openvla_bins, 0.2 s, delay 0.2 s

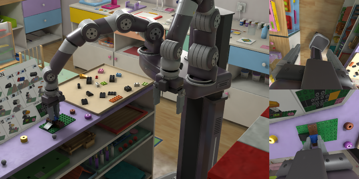R -392 129 1855, 0 89 46, 59 -37 72, 24. L 126 60 1433, -1 89 45, -76 -30 57, 94. Base. Camera 1777, 1 -89 -45

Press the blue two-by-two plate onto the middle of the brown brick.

127 131 130 128 128 128 36 128 128 128 128 128 128 255 128 128 128
